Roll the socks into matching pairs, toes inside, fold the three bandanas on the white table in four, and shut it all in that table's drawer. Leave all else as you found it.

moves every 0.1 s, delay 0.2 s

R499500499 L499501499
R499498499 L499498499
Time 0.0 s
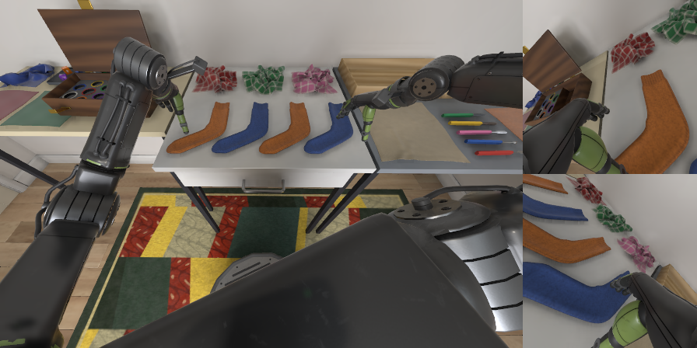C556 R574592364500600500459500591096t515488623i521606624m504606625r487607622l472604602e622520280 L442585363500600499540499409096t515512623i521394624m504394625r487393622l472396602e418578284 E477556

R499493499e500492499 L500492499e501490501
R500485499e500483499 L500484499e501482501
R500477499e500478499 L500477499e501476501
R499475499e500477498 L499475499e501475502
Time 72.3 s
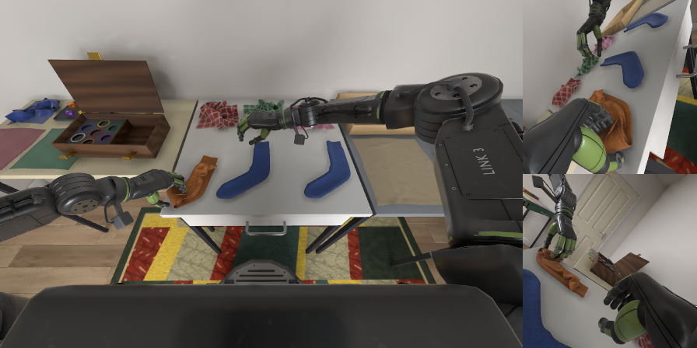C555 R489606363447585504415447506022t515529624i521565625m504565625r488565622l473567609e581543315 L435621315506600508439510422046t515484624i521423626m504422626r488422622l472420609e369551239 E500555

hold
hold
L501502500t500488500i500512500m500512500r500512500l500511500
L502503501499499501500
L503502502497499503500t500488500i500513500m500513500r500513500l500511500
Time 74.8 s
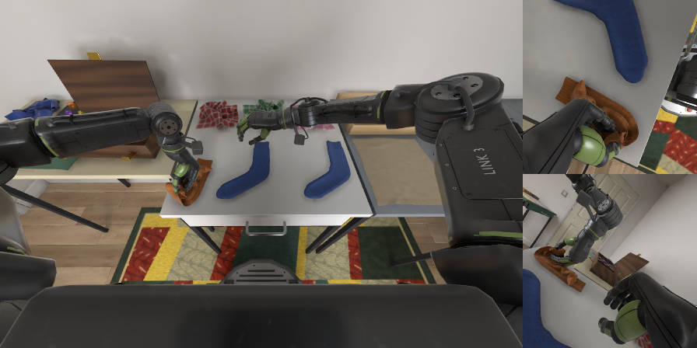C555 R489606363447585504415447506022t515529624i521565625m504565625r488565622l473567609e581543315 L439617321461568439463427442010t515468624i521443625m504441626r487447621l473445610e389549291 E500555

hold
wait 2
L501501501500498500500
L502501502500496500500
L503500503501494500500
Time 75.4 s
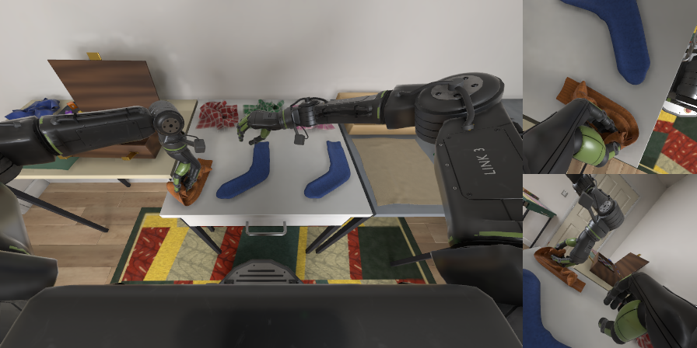C555 R489606363447585504415447506022t515529624i521565625m504565625r488565622l473567609e581543315 L440617321461568438464427442010t515468624i521443625m504442625r487448621l473446610e390549292 E500555

L503500503501493499500
L503500504501492499500
L503500504500492500500
L504500504500492500500
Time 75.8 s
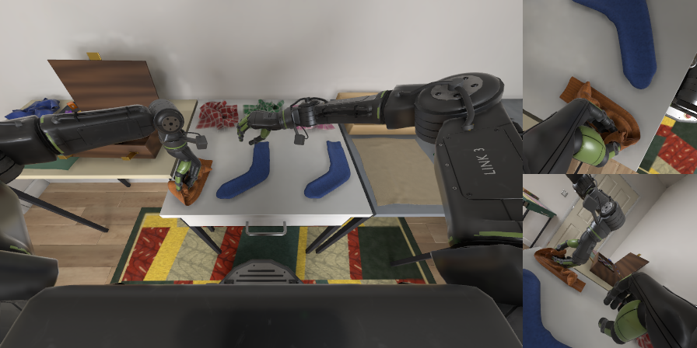C555 R489606363447585504415447506022t515529624i521565625m504565625r488565622l473567609e581543315 L441617323467569436468428439010t515468624i521443625m504442625r487448621l473446610e390549293 E500555

L504500504500493500500
L503500503501494500500e501497502
L502500502501495500500
hold
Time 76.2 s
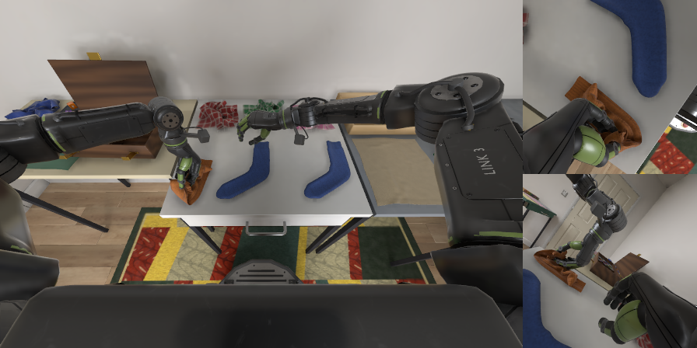C555 R489606363447585504415447506022t515529624i521565625m504565625r488565622l473567609e581543315 L442617325475569432476428435010t515468624i521443625m504442625r487448621l473446610e391550293 E500555

L501501500500499500500
hold
hold
L501499498505500499500
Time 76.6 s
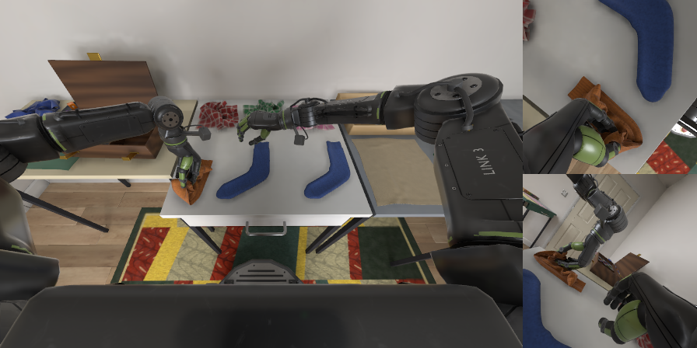C555 R489606363447585504415447506022t515529624i521565625m504565625r488565622l473567609e581543315 L443617325478570432479428434010t515468624i521443625m504442625r487448621l473446610e391549293 E500555

L501497498509500497500t500502500i500497500m500497500r500495501l499495500
L500497499512500496500t500507500i500490500m500490500r500488501l499488500
L501498501513500496500t500510500i500486500m500488500r500484500l498483500
L501499501514500495500t500509500i500488500m500489500l500487500
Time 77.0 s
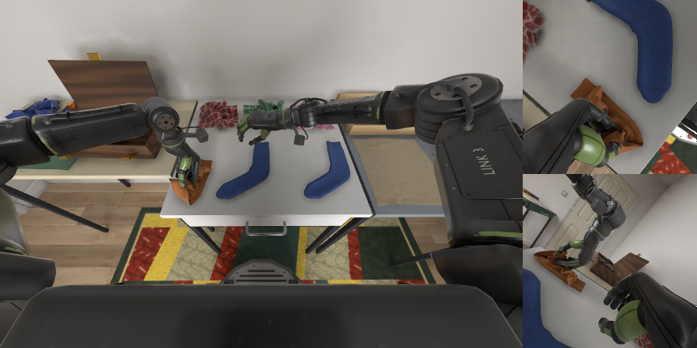C555 R489606362447585504415447506022t515529624i521565625m504565625r488565622l473567609e581543315 L443617325480576438477435428013t515469624i521442625m504441625r487445622l472444610e389549291 E500555

L501499501515500495500r500491499l501491500
L501499501516500495500r500494500l502494500
L501498501517500495500
L501498500517500495500
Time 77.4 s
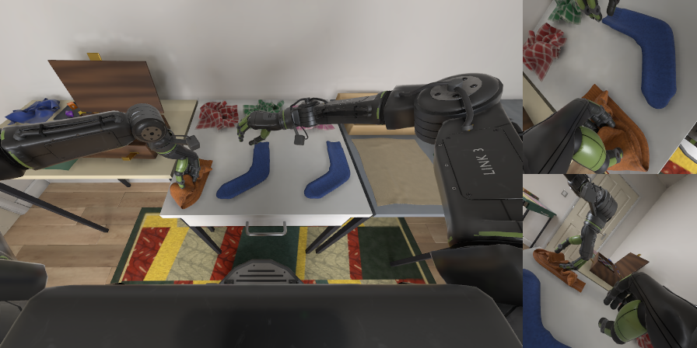C555 R489606363447585504415447506022t515529624i521565625m504565625r488565622l473567609e581543315 L443616327486589456473454416035t515478624i521428625m504428625r487430621l472428610e383549284 E500555

L501498500516500494500
L501499500516500494500
L501499499517500495500
L501500498517500495500
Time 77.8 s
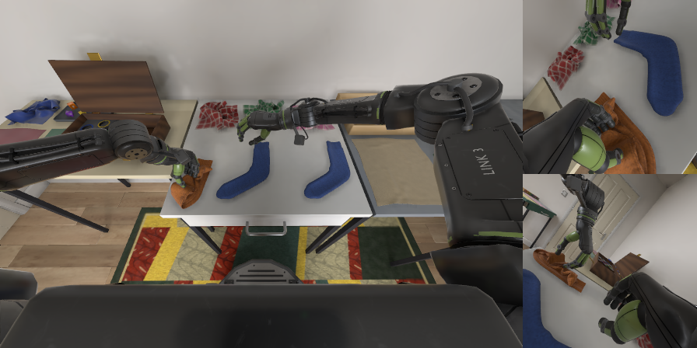C555 R489606363447585504415447506022t515529624i521565625m504565625r488565622l473567609e581543315 L444616329494598479470478407036t515479624i521428625m504428625r487427622l473425610e377551274 E500555

L500500497516500494500
L500501496515500495500
L500502496514500496500
L500503497511500496500
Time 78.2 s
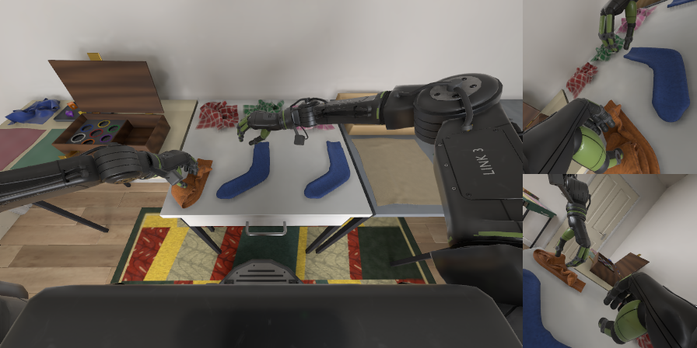C555 R489606363447585504415447506022t515529624i521565625m504565625r488565622l473567609e581543315 L444615329501600504469504405036t515479624i521428625m504428625r487427622l473425610e373553264 E500555

L500503498509500497500
hold
hold
hold
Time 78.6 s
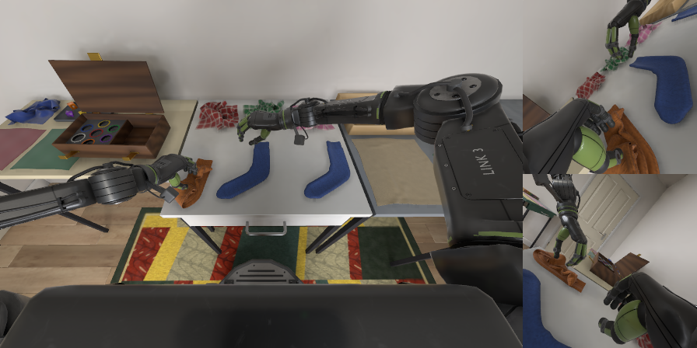C555 R489606363447585504415447506022t515529624i521565625m504565625r488565622l473567609e581543315 L444616329506598519470520407036t515479624i521428625m504428625r487427622l473425610e371555257 E500555

L501496499t500505500i500495500m500494500r500495500l500495500
L501491499498501501500t500517500i500483500m500484500r500486500l500484499
L501489499497501501500m500484500r500486500
L501490499497502501500r500488500
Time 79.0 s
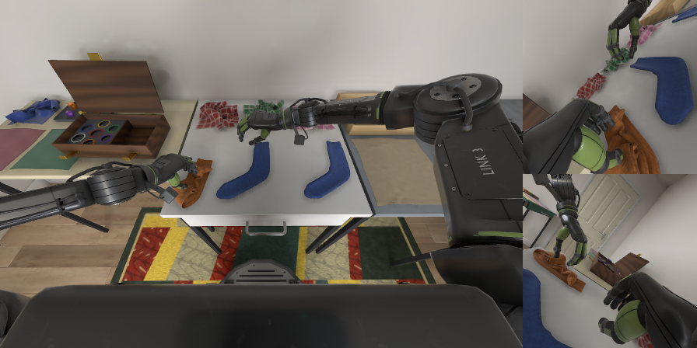C555 R489606363447585504415447506022t515529624i521565625m504565625r488565622l473567609e581543315 L444615329506598519470520407041t515481624i521425625m504425626r487425622l473422610e371554256 E500555

L500493499497502501500
L499495498497502501500
L498498493497503501500
L496501488497504501500
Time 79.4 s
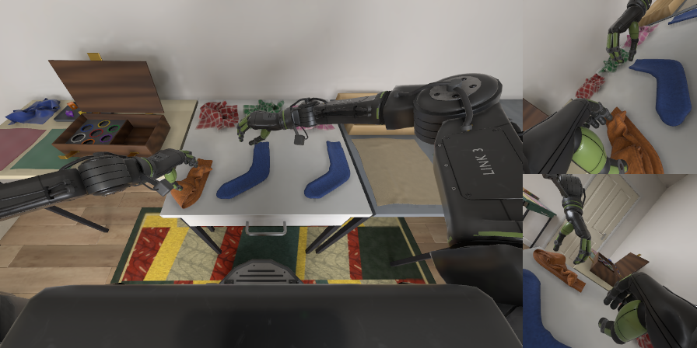C555 R489606363447585504415447506022t515529624i521565625m504565625r488565622l473567609e581543315 L444611329505599514467515407069t515496624i521411625m504411626r487410622l473409609e371553256 E500555

L494503483497504502500
L494503482497504502500
L496503485498504501500
L498505490498503501500
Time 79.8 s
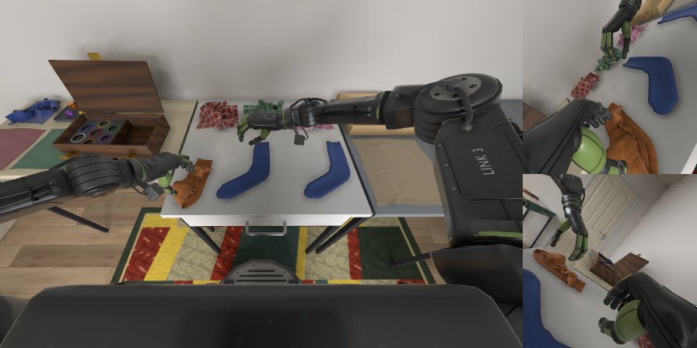C555 R489606363447585504415447506022t515529624i521565625m504565625r488565622l473567609e581543315 L442611323504600509461510408070t515496624i521411625m504411626r487410622l473409609e370552252 E500555

L500508494499502501500
L500510497499502500500
L501512498
L501513498500501500500
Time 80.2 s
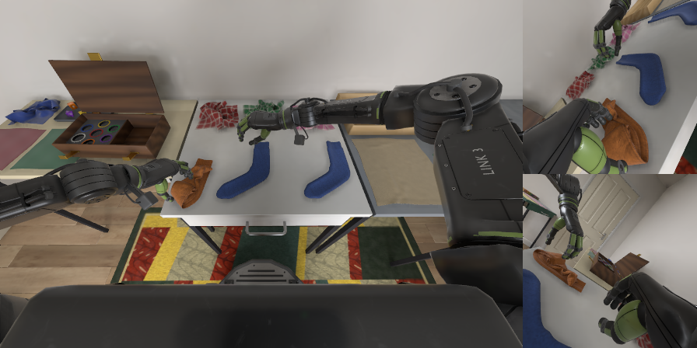C555 R489606363447585504415447506022t515529624i521565625m504565625r488565622l473567609e581543315 L440613320503600507457507410070t515496624i521411625m504411626r487410622l473409609e370551248 E500555

L501513498
L500513499
L501513499500501500500
L501512499
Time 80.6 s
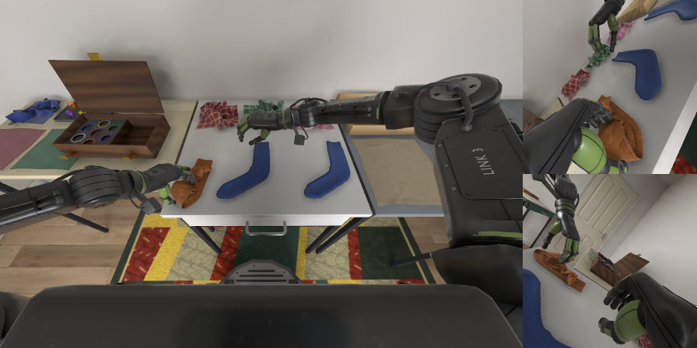C555 R489606363447585504415447506022t515529624i521565625m504565625r488565622l473567609e581543315 L440618319503600506456507410070t515496624i521411625m504411626r487410622l473409609e370552249 E500555

L501507499
L501503499
hold
hold
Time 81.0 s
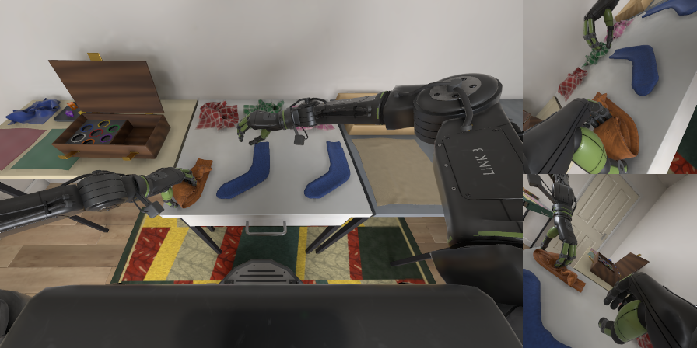C555 R489606363447585504415447506022t515529624i521565625m504565625r488565622l473567609e581543315 L440622319504600506455507411070t515496624i521411625m504411625r487410622l473409609e370553250 E500555

L502501500500500501500t500488500i500512500m500512500r500511500l500512501
L502500501499500502500
L502500502497500502500t500488500i500512500m500512500r500511500l500511500
L502499502496500502500t500490500i500512500m500513500r500512500l500509499
L502499502494500503500t500490500i500512500m500513500r500513500l500510500
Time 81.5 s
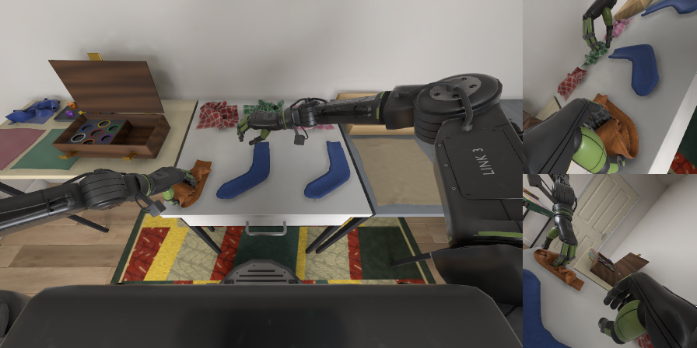C555 R489606363447585504415447506022t515529624i521565625m504565625r488565622l473567609e581543315 L441622320502600505455505411050t515486624i521421625m504421626r487420622l473420610e370553251 E500555

L502498503492500504500t500491500i500505500m500506500r500506499l500505500e503496518
L503498503491499505500t500498500i500502500m500502500r500506499l500506500
L504498503490498505500t500496499i499504499m500503499r500508500l500508500
L504498503489498506500t501491498i499508499m500506499
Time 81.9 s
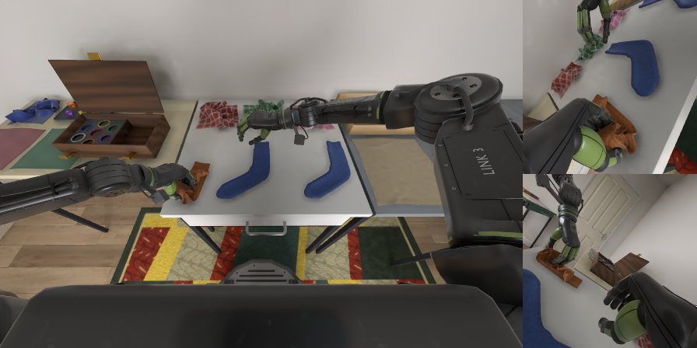C555 R489606363447585504415447506022t515529624i521565625m504565625r488565622l473567609e581543315 L441621321497600495455494411029t515476625i521432625m504432626r487431622l473429609e371553256 E500555

L504498504488498506500t501486496i499509498m500506498
L504498504487498506500t501488497i500507499m500505499r500503500l500503500
L504498505486498507500i500505499m500504499r500503500l500503500
L504498505485497507500t500496499m500502500
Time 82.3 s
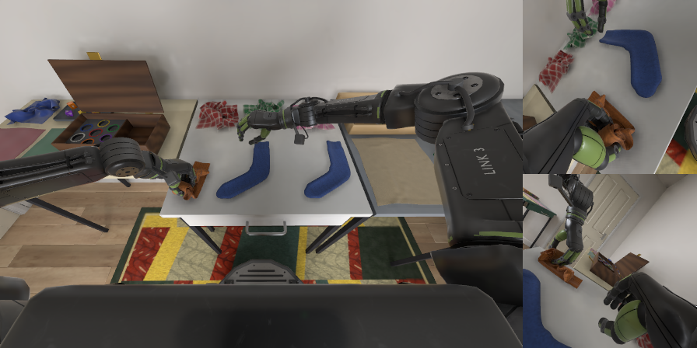C555 R489606363447585504415447506022t515529624i521565625m504565625r488565622l473567609e581543315 L442620322490597478459475412015t516468623i520439624m504437624r487439622l473437609e374551267 E500555

L504498505485495507500t500498500i500503499m500502500r500503500l500503500
L504498505485495506500t500499500i500502500
Re500499500 L504499505485495506500t500500501i500501500r500502500e519493527
L503499505486496506500t500500501m500501500r500502500l500501500
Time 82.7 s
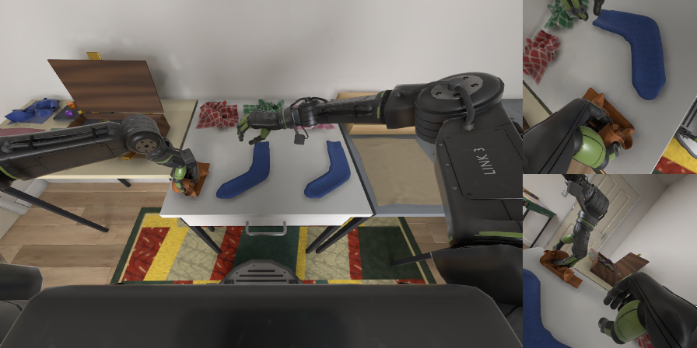C555 R489606363447585504415447506022t515529624i521565625m504565625r488565622l473567609e581543315 L443618323482588456468453418014t515468623i521440624m504439625r487442622l473441609e381550280 E500555

L503498505487496505500l500502500
L502498503489495504500t500499500r500502499
L502498502491495503500i500502500m500501500
L501499500494496502500l500501500
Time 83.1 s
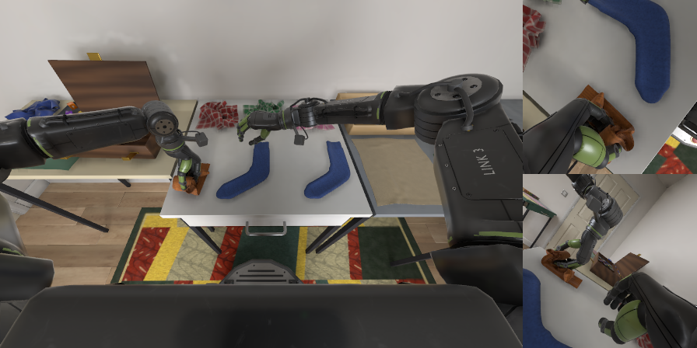C555 R489606363447585504415447506022t515529624i521565625m504565625r488565622l473567609e581543315 L444618325480575437477434428016t515471624i521440625m504440625r487444622l472443609e388548290 E500555

L501499500497496501500t500499499i500501500r500501500
Li500501500m500501500
Lt500499500
hold
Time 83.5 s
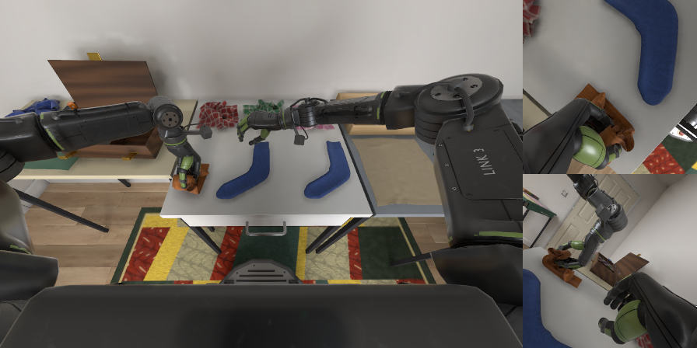C555 R489606363447585504415447506022t515529624i521565625m504565625r488565622l473567609e581543315 L444617325482570431483428432016t515471624i521440625m504441625r487445621l472444609e391548293 E500555

hold
L501499498505499499500
L500498498509499497500t500501500i500497501m500497501r500496501l499496500
L499498499512499497500t500506500i500491501m500490501r500491500l499492501
L500499501513498497500t500509500i500486500m500487500r500480500l500485500
